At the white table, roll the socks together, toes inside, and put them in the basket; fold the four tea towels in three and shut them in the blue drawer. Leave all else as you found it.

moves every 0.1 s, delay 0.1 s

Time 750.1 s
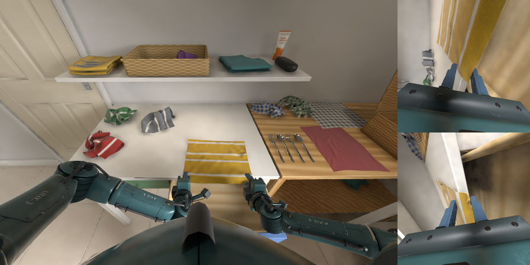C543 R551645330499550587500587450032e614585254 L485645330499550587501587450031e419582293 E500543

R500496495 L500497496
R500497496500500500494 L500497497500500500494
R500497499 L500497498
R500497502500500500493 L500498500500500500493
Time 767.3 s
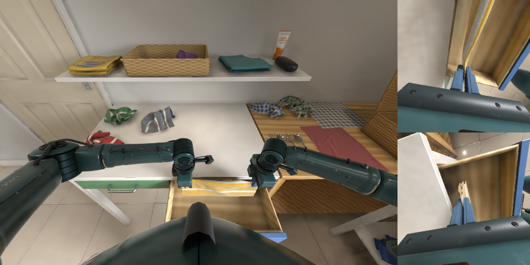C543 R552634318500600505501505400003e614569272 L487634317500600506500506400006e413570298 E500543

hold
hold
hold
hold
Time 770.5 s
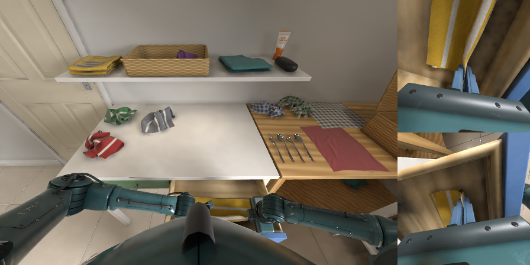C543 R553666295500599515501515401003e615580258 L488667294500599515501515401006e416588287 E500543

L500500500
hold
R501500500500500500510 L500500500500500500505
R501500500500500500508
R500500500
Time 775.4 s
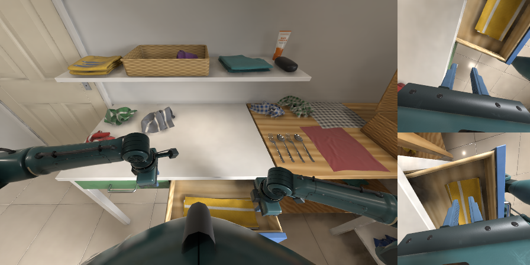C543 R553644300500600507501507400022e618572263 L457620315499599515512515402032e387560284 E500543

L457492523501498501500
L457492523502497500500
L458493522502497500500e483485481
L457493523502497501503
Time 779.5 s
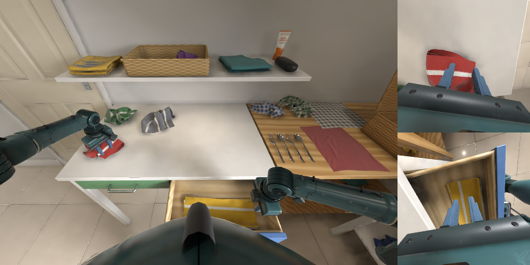C543 R553644300500600507501507400022e618572263 L383638362485599508451500413039e389559286 E500543

L500509501
L500505501501500500497
hold
L500500500
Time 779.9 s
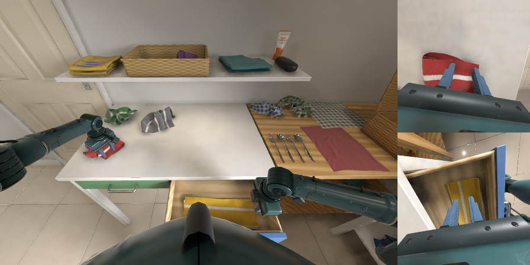C543 R553644300500600507501507400022e618572263 L383643362485599508451500413037e391561287 E500543

hold
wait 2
L500501500500500500503
L500502500
L500503500
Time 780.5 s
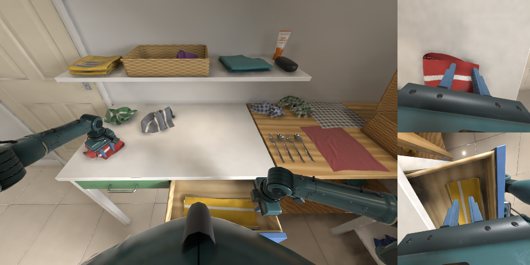C543 R553644300500600507501507400022e618572263 L383643362485599509451500413039e390561287 E500543

L500503500500500500497
L500504500
L500504500
L500504500
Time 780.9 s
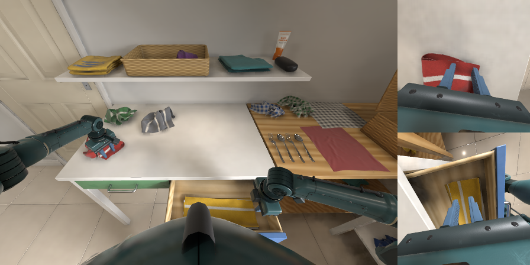C543 R553644300500600507501507400022e618572263 L383644362485599509451500413036e391562287 E500543

L500503500
L500503500500500500497
hold
L500503500
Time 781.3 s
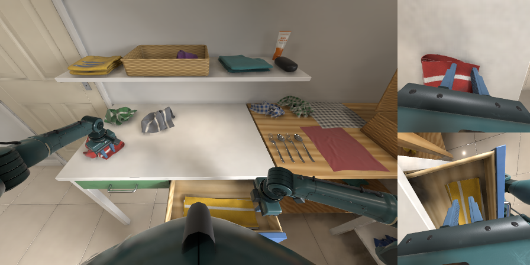C543 R553644300500600507501507400022e618572263 L383645363485598509451501413033e391563288 E500543

hold
L500504500499500500495
L500504501
hold
L500503500
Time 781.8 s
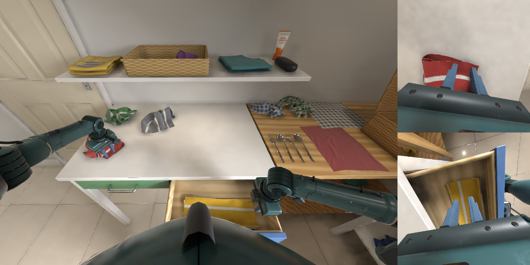C543 R553644300500600507501507400022e618572263 L383645363485599509451500413029e392563288 E500543

L500503500500500500495
L500504500
L500504500
L500503500
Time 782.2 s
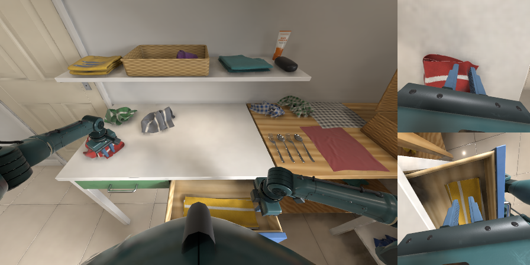C543 R553644300500600507501507400022e618572263 L383645363485599509451500413024e392563288 E500543

L500503500500500500496
L500504500
L500504500
hold
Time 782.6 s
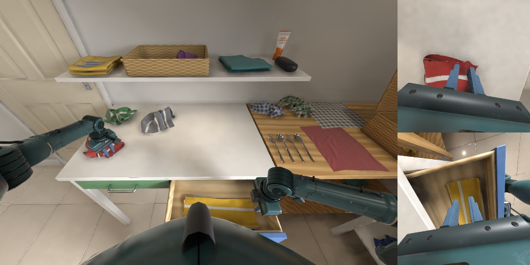C543 R553644300500600507501507400022e618572263 L383645363485599509451501413021e392563288 E500543

L500503500499500500495
L500503501
L500504501
hold
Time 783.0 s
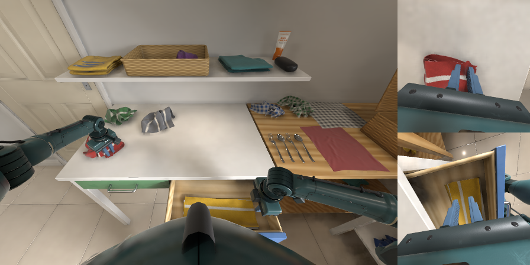C543 R553644300500600507501507400022e618572263 L383645363485599508451500413016e393563289 E500543

L500503500500500500495
hold
L500504501
hold
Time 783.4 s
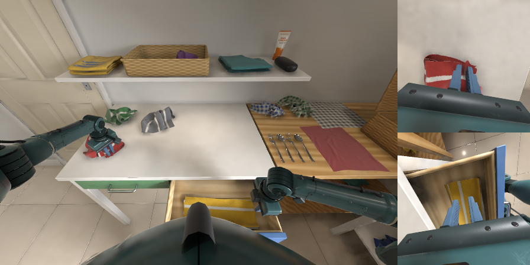C543 R553644300500600507501507400022e618572263 L384645364485599508451500413012e393563289 E500543

L500503500500500500497
L500503500
hold
L500504501
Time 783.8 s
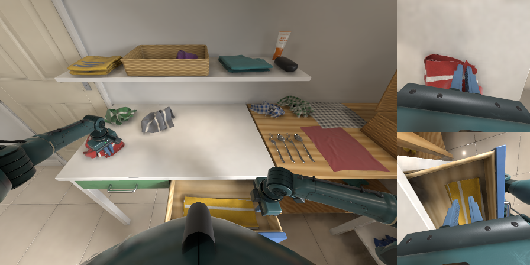C543 R553644300500600507501507400022e618572263 L384645364485599508451500413008e393563289 E500543

L500504501500500500497
L501503501
L500503500500500500504
hold
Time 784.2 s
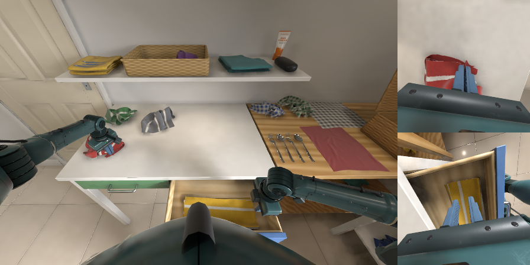C543 R553644300500600507501507400022e618572263 L384645364485599508451500413003e394563289 E500543

L500504500500500500495
L500504501
hold
hold
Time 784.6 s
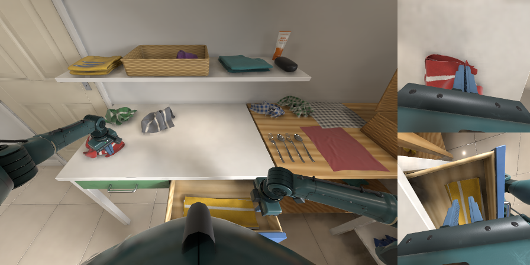C543 R553644300500600507501507400022e618572263 L384645364485599508451500413002e394563290 E500543

L500503500
hold
hold
R501496501500500501500 L502498500500501499500
R502490502501500502503 L503490499501501498500
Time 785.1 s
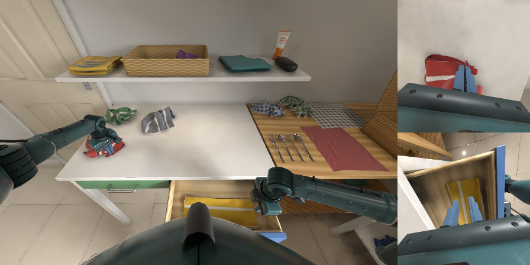C543 R553644300500600507501507400022e618572263 L384645364485599508451500413002e394563290 E500543

R504481504502500504500 L505477497502502496500
R505473505502500505500 L508466496502503495500
R506470506502500506500 L511460496502503494500
R505472508501500507504 L514460495502503493500
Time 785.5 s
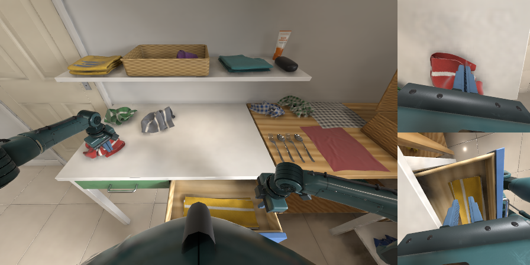C543 R555636302495599509501509400022e622567260 L386636363490599511449505414002e388559285 E500543

R504478510500499508500 L518461495501504493500
R504483511499499509500 L523463495500505493500
R503487512499500510500 L526464496499506494500e494485496
R503487512499500510500 L527464495499506494500
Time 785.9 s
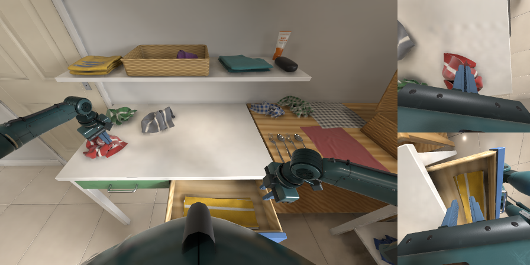C543 R557626305484598509500510400026e626560257 L394620361500599513445511417002e382553281 E500543

R503487512499499510500 L526464495499506494500
R503487511499499510503 L526464495499506494500
R503487511499500509500 L526464495500505494500
R503487511499500509500 L526464495500505494500
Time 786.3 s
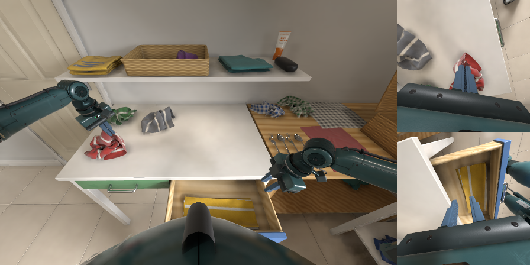C543 R558621310470595508500508400029e628556254 L405604359509599512439515422002e380548280 E500543

R503487512498499510500 L526464495499505494500
R503487512498499510500 L527464496499506494500
R502487512499500509500 L527465495499506494500
R502487511499500509503 L527464495500506494500e504489506
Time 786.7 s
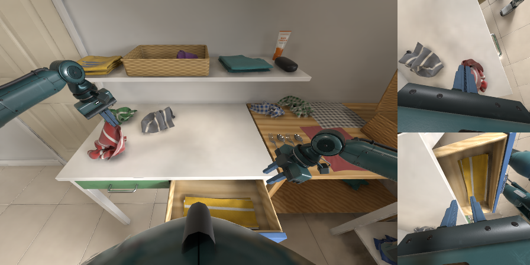C543 R559615315457590505500505400029e628555253 L416589357518598510435520427002e380544281 E500543

R501488512499499510500 L529467494500506494500e505489507
R501489514499499511500 L532469494500506495500e507490509
R500490515499500511500 L533471494500507496500e509491511
R500490515499500511500 L534471494500507496500e510491511
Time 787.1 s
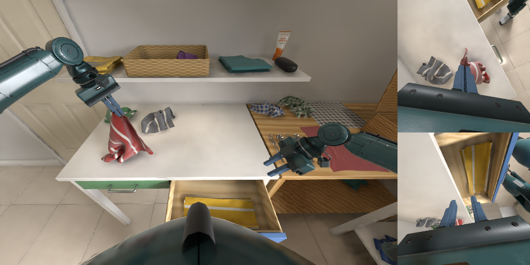C543 R560610321444583503500504400032e628555254 L428575355527596508431525432002e382541284 E500543

R499490515499499510500 L534471494500507495500e511491511
R500490514499499510500e496504509 L533471494500506495500
R500490514499500511500e496504509 L533471494500506495500
R500490514499500511503 L533471494500507496500
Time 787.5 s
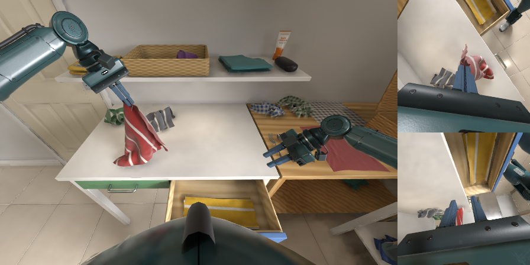C543 R559606327432574501500502400032e626557257 L442563353534594506426530439002e387536289 E500543

R500490514499500510500 L533472494500507496500
R499490515499500510500 L534471494500507496500
R498490516499499511500 L535472494501507495500
R496491516500499512500 L536475495502507495500
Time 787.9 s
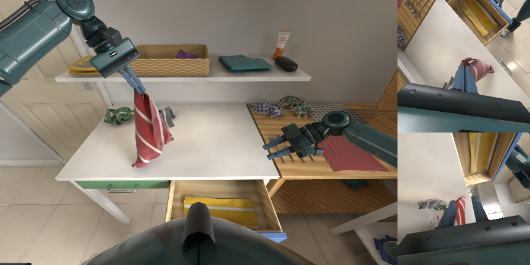C543 R559601333422562500500500400035e624560261 L456550350540592502423534447002e394532294 E500543

R494494517500500513500 L538478495503507494500
R492496517500501513500 L540481495504508494500e519492511
R491496517500500513500 L540482496504508493500e516492508
R492496516500500512500 L536484496504507494500e516493508
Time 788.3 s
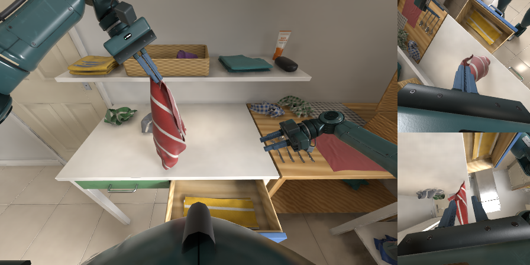C543 R557598340412547499501500400035e620565266 L472541348547588501421542457002e402529299 E500543

R494497512500500509500 L527488497503505495500
R496498508500500505500 L517493498502503497500
R498499503500500502500 L507496500
L502499500
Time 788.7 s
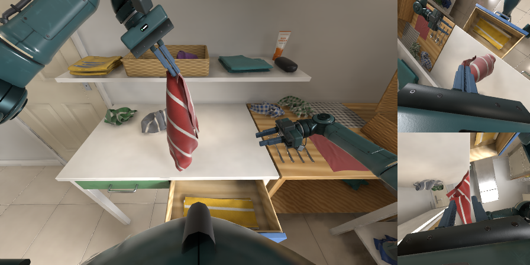C543 R555598345406535499501500400035e615569271 L484536347553585500421549465002e407527302 E500543

L500500500
R500500500 L500500500500501500500
hold
hold
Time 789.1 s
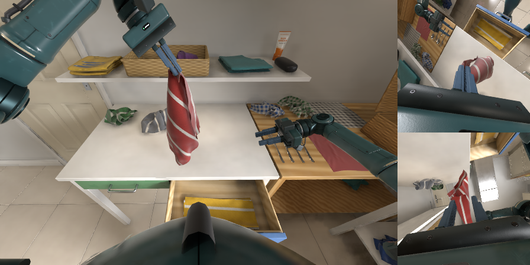C543 R554597345406534499501500400035e615569271 L484536347553585500421550465002e408527302 E500543

hold
hold
hold
hold
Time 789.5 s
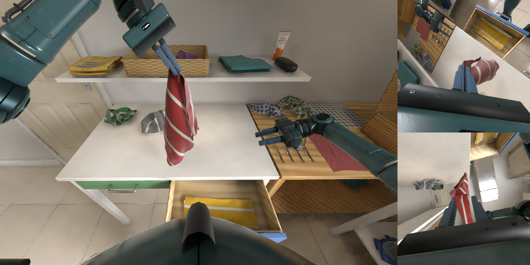C543 R554597345406535499501500400035e615569271 L484536347553585500420550465002e408527302 E500543

hold
hold
hold
hold
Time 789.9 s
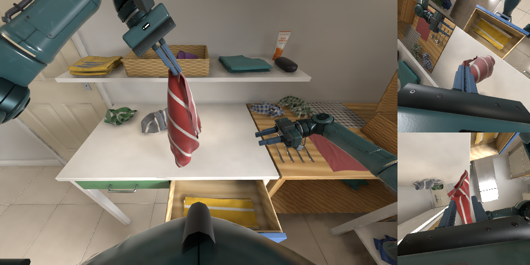C543 R554597345406535499501500400035e615569271 L484536347553585500420550465002e408527302 E500543

hold
hold
hold
hold
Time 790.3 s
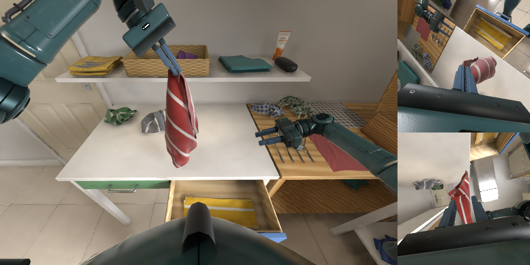C543 R554597345406535499501500400035e615569271 L484536347553585500420550465002e408527302 E500543

hold
hold
hold
hold
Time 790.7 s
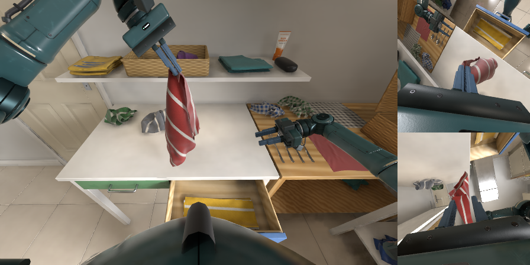C543 R554597345406535499501500400035e615569271 L484536347553585500420550465002e408527302 E500543

hold
hold
hold
hold
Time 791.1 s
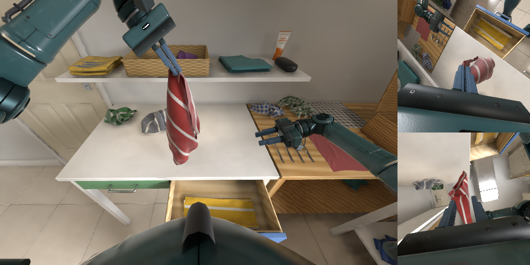C543 R554597345406535499501500400035e615569271 L484536347553585500420550465002e408527302 E500543

hold
hold
hold
hold
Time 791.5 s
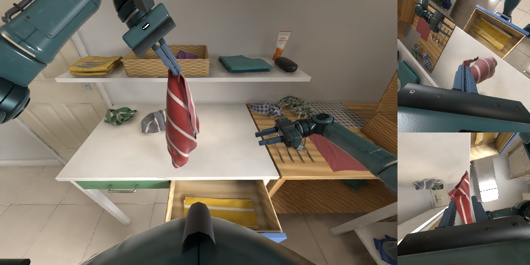C543 R554597345406535499501500400035e615569271 L484536347553585500420550465002e408527302 E500543

hold
R499500500 L500500500499498500500
R498500501500500501500 L500500500498495500500
R497500502 L501500499495492500500
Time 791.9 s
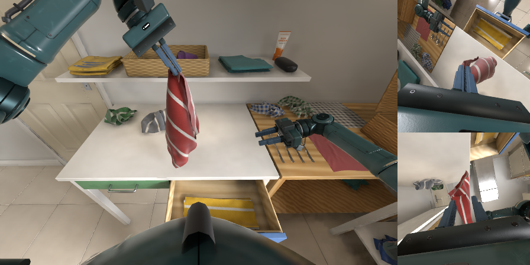C543 R554597345406535499501500400035e615569271 L484536347553585500421549464002e408527302 E500543

R496500502 L502500499493489500500
R495499502 L502500499492486500500
R494499502 L502499499491485500500
R494499502 L501499499491485500500
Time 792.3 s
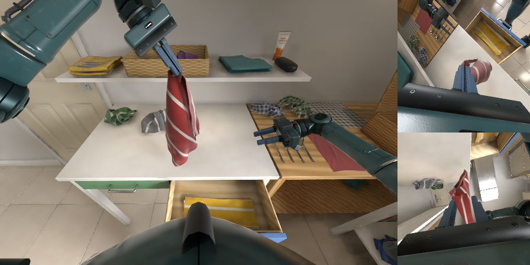C543 R553597346406534499501500400035e614570272 L485536346553585501427545448002e408526302 E500543

R494500502500500501500 L502500500491485500500
R494500502 L502500499491485500500
R494500503 L502499499491484500500
R494499503 L502499499491484500500
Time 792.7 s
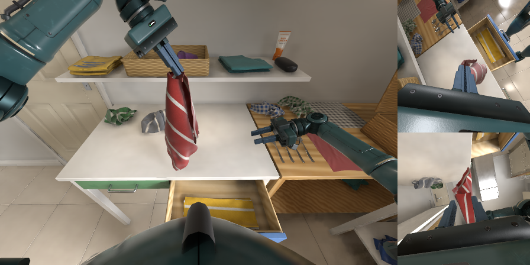C543 R550597347406533499501500400035e613571273 L486536346552585501441537428002e408526302 E500543

R495499503 L502499500491485500500e499495498
R494499502 L502500499491485500500
R494500502500500501500 L501500499491485500500
R494500502 L501500499491485500500
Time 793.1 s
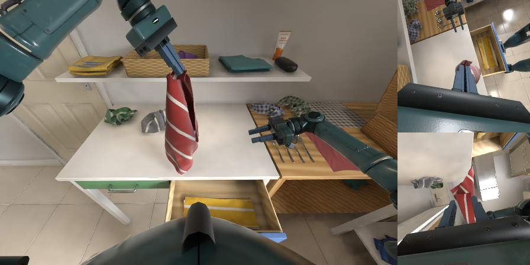C543 R548597348406533499501500400035e612571274 L487535346552586502459526413002e408524301 E500543

R495500503 L502499500490485500500
R495499503 L503499499490485500500
R494499502 L502499499491485500500
R494499502 L502500499491485500500
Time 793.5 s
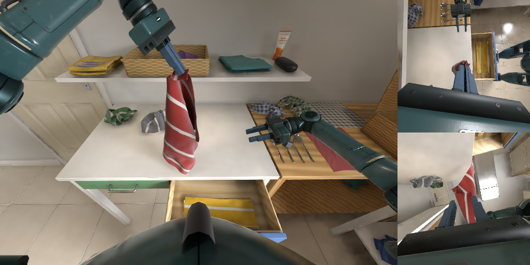C543 R545597349405532499501500400035e611572276 L487535346551586501480513403002e408523302 E500543

R494500502500500501500 L502500499491485500500
R494500502 L502500499491484500500e499494498
R495500502 L502500499491484500500
R495499502e499498503 L501499499491485500500
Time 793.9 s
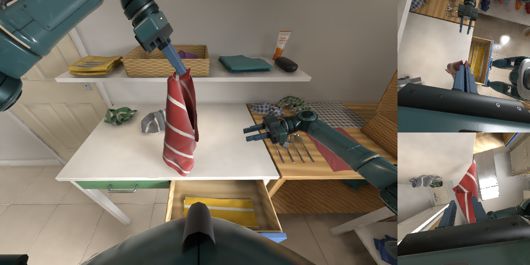C543 R543596350405531499501500400035e609572277 L488535345551586501502500400002e409521301 E500543

R494500503e499497503 L502499499491485500500
R494500503 L502499500491486500500
R495499502500500501500 L502500499492487500500
R497499502 L501500499494490500500
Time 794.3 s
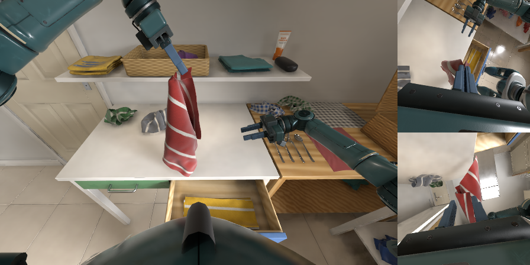C543 R540596351405531499501500400035e609572278 L489535345550586501524487404002e409520301 E500543

R498500501 L501500500496494500500
L500500500498497500500
L500500500
R500500500
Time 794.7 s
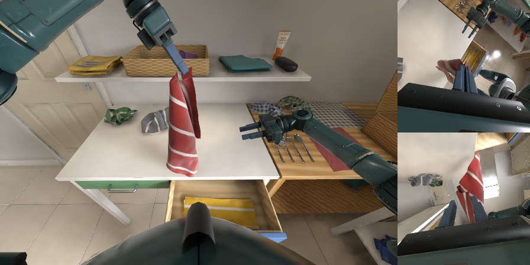C543 R539596351405530499501500400035e608572279 L489535345550586501533481408002e409519301 E500543

hold
hold
hold
hold
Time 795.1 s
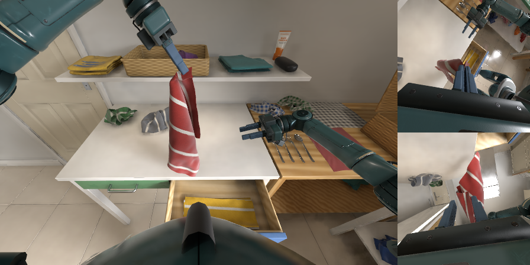C543 R539596351405530499501500400035e608572279 L489535345550586501534481408002e409519301 E500543

hold
hold
hold
hold
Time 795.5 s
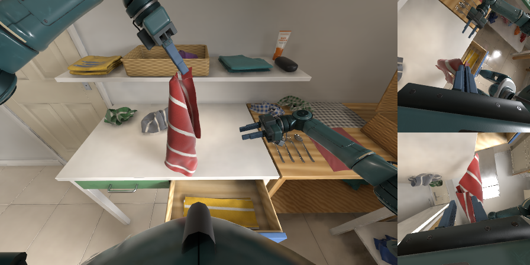C543 R539596351405530499501500400035e608572279 L489535345550586501533481408002e409519301 E500543

hold
hold
hold
hold
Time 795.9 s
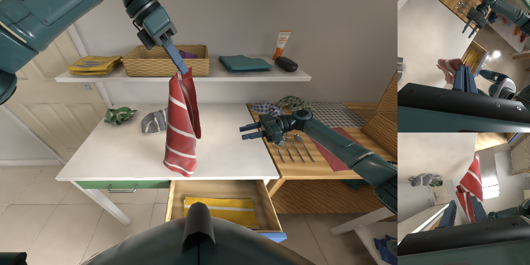C543 R539596351405530499501500400035e608572279 L489535345550586501533481408002e409519301 E500543

hold
hold
hold
hold
